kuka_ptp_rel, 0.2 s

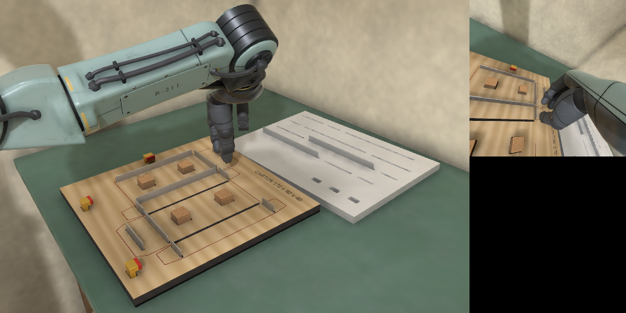R joints 17 12 86 37 -85 -69, 587 -19 77, 2 4 -100, 60 80 4, 16, tips 20 38 148, 31 73 150, 8 73 150, -13 48 79. Torso joints 764. Base. Camera 110 -535 447, 61 63 -48, 70 -72 -5

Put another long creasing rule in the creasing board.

PTP_REL {A1 0.20, A2 1.79, A3 -2.60, A4 -1.67, A5 5.18, A6 5.97}
GRIP(16.2)
